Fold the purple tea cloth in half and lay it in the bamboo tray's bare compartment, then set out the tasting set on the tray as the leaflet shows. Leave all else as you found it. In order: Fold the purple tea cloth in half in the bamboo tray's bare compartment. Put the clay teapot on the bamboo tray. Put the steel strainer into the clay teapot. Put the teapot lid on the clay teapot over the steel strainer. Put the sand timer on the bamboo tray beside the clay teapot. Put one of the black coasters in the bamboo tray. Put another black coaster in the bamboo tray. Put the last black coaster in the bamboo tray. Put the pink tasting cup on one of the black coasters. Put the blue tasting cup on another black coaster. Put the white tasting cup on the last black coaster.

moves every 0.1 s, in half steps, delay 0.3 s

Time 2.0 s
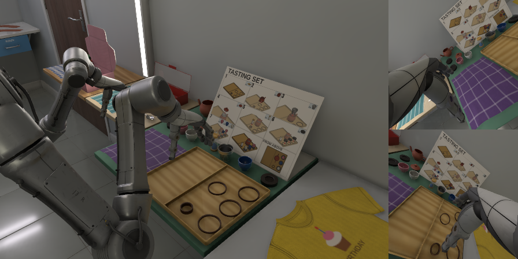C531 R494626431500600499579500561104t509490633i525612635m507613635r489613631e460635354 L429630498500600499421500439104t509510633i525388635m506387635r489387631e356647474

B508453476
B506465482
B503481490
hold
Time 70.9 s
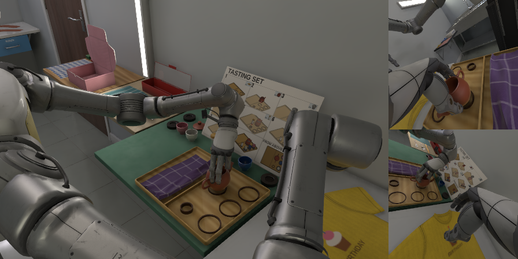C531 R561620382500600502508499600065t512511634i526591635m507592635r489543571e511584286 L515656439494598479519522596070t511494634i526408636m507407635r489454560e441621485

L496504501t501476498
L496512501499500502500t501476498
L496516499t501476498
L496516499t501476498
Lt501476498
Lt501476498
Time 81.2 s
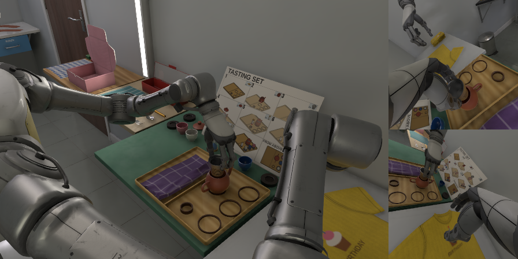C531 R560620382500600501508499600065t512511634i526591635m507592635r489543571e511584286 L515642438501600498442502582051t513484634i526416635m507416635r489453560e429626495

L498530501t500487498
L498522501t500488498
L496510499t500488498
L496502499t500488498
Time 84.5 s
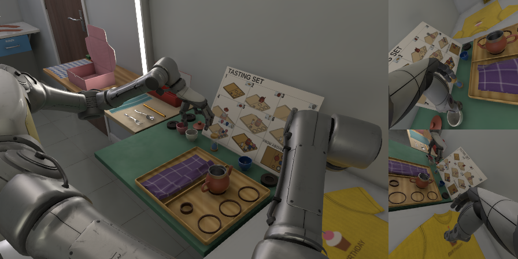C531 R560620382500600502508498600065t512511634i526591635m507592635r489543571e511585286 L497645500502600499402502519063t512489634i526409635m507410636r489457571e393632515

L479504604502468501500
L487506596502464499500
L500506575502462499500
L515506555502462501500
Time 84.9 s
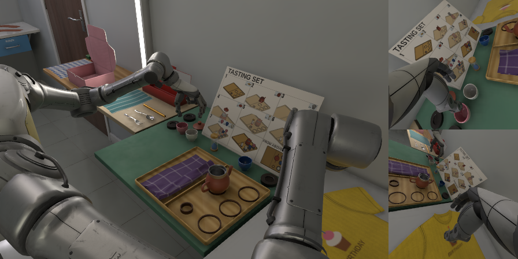C531 R560620382500600502508498600065t512511634i526591635m507592635r489543571e511584286 L491646523502600500400502497063t512489634i526409635m507410636r489457571e385630518

L541512529502464501500
L559518512502466501500
L550522501502474499500
L526522497502482499500
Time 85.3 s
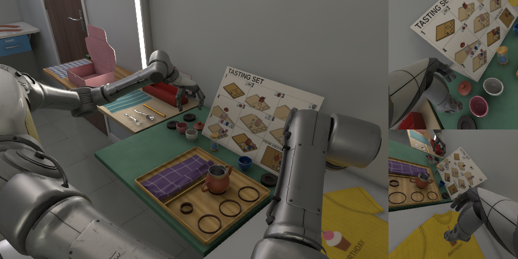C531 R560620382500600501508499600065t512511634i526591635m507592635r489543571e511584286 L492647538502600500405502470063t512489634i526409635m507410636r489457571e385630518

L507516496
L501504498501496498500
hold
L499498498500500500500
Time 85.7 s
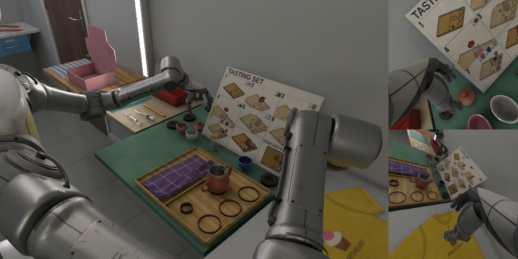C531 R561620382500600501508499600065t512511634i526591635m507592635r489543571e511584286 L501652539501600501411502454063t512489634i526409635m507410636r489457571e395632514

hold
L498502499t500498500i500502500m500502500
L498516499t501495500i500505500m500506500
L498534499t501492500i500508500m500509500
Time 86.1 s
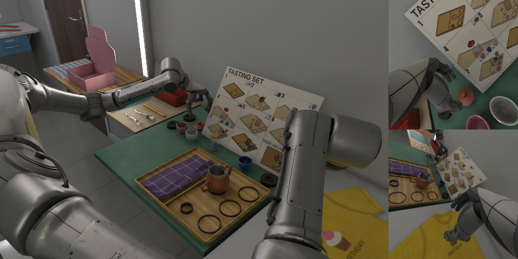C531 R560620382500600501508499600065t512511634i526591635m507592635r489543571e511584286 L501653539502600501412502453063t512489634i526409635m507410636r489457571e395633514

L499542498500502500500t502490500i500510500m500510500
L499542498t502489500i500511500m500510500
L496538499t502491500i500505500m500506500
L496532501t500498500i500505500m500505500
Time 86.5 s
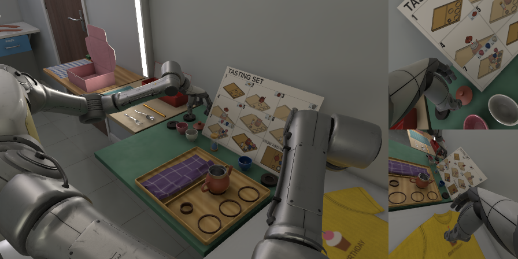C531 R560620382500600501508499600065t512511634i526591635m507592635r489543571e511584286 L501657539502600501411502454050t513483634i526416635m507417636r489457571e395634513

L498518501t500498500
Lm500503499
Lt500493498i499504499m500504498r500499498
Lt500499500i500501500m500500499r500499500
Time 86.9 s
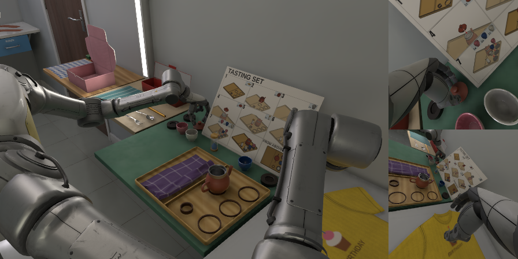C531 R560620382500600501508499600065t512511634i526591635m507592635r489543571e511584286 L501665539501600501411502454033t514474634i526425636m507426636r489457571e394637511

Lm500499500r500500501
Lt500502501m500498501
L499498498
hold
hold
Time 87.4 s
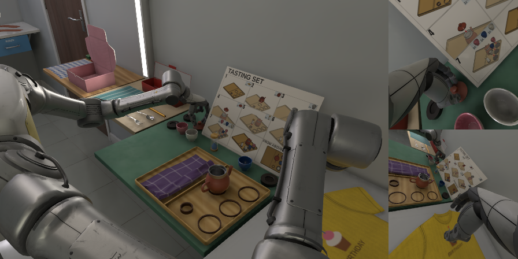C531 R560620382500600501508499600065t512511634i526591635m507592635r489543571e511584286 L501665539502600501411502454029t515472634i526427635m507427635r489456571e393638510

hold
Lt501496500i500504500m500503500
Lt501495500i500505500m500505500
Lt501495500i500505500m500505500
Lt501496500i500506500m500505500
Lt501497500i500505500m500505500
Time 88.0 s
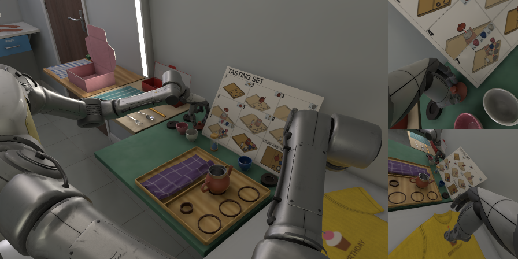C531 R560620382500600501508499600065t512511634i526591635m507592635r489543571e511584286 L501665538502600501411502454029t515472634i526427635m507427635r489456572e394638510

Lt501497500i500506500m500505500
Lt501496500i500506500m500505500
Li500506500m500505500
Lt500501500i500506500m500501500
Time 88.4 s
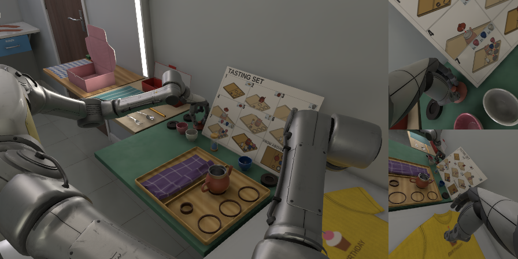C531 R560620382500600501508499600065t512511634i526591635m507592635r489543571e511584286 L501665538502600501411502454014t516465634i526436636m507434635r489456572e394638510

Lt500496499i499502499m500502499r500500499
Lt501491497i498502498m500504497r500500497
Lt501491497i499501498m500504498
Lt501493498i499502499r500500497
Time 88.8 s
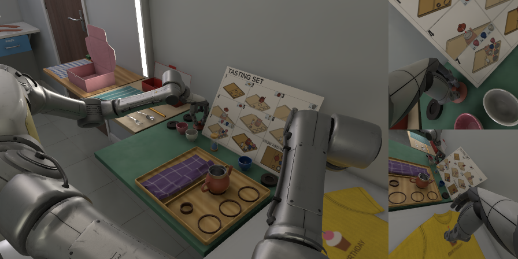C531 R560620382500600501508499600065t512511634i526591635m507592635r489543571e511584286 L501665538502600501411502454009t516464635i526441636m507437636r489456572e394638510

Lt500494499i499503499r500500497
Lt500494499r500500497
Lt500494499r500500497
hold
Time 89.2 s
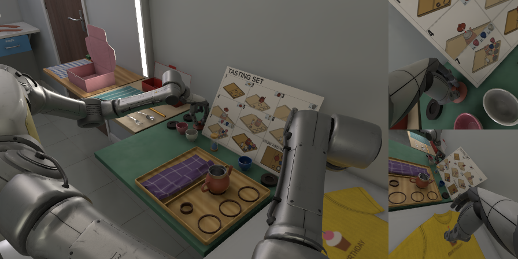C531 R560620382500600501508499600065t512511634i526591635m507592635r489543571e511584286 L501665538502600501411502454008t516463634i526441635m507438635r489456569e394638510

L498488501t500494498i500503499r500499498
L498470501500502500500
L484448499500510500500
L459434498500518500500
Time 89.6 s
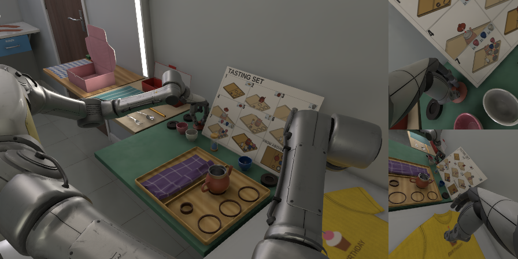C531 R560620382500600501508499600065t512511634i526591635m507592635r489543571e511584286 L501665538502600501411502454008t516463634i525441635m507438635r489456565e394638510

L444434491500526500500t500493498r500499499
L448442480500532500500t500492498i499503499m500505498
L463452455498534501500t500492498i499504499r500499499
L485458424498534501500t500491498r500499498
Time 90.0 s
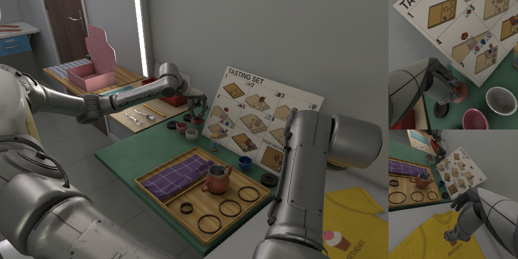C531 R561620382500600501508499600065t512511634i526591635m507592635r489543571e511584286 L498656538501600501408502460008t516463634i526441635m507437635r489455564e391634514

L502468404498532501500t500491498m499506498
L515474396498528499500t500491498
L522478394498524499500t500492498
L524480394500522500500t500492498
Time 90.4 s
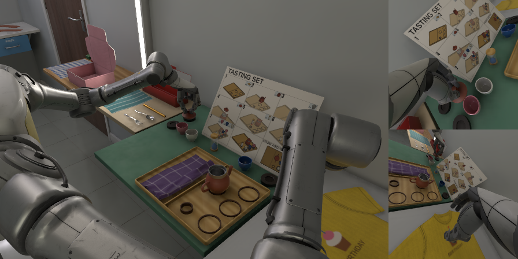C531 R560620382500600501508499600065t512511634i526591635m507592635r489543571e511585286 L490647531502600501402502480007t516463634i526441635m507438635r489454562e384631518

L526482395500524500500t500491498r500500499
L528484396498526499500t500491497
L528484396498526501500t500491497
L528484396498526501500t500491497
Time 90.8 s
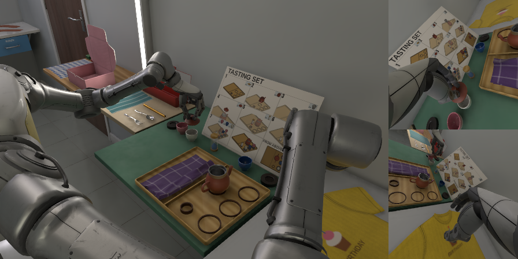C531 R560620382500600501508499600065t512511634i526591635m507592635r489543571e511584286 L495642507502600501400502501007t516463634i526442636m506438636r489454561e390631516

L528484396498526499500t500492498
L527486397498526499500t500492498i499503499
L527486397500526500500t500492498
L527484397500526500500t500491497
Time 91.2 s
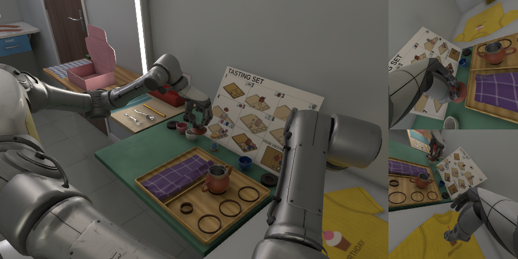C531 R560620382500600501508499600065t512511634i526591635m507592635r489543571e511584286 L501639485501600500402501520007t516463634i526442636m506438636r489454560e402631512

L527486397499526498500t500491497
L527490397499524498500t500491498
L525500403498524499500t499492498
L522514415498528499500t499492498
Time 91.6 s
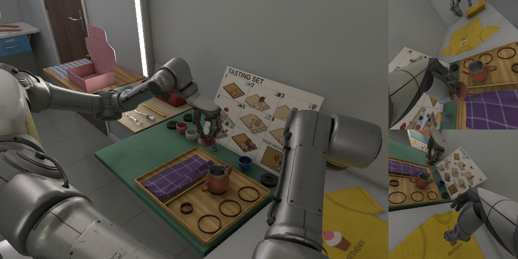C531 R561620382500600501508499600065t512511634i526591635m507592635r489543571e511584286 L507636462501600500408501538007t516463634i526441636m506438636r489454560e415629506

L514524440498528499500t499491497
L507528471498522499500t499491497
L500524494498512499500t499491497
Lt499492498
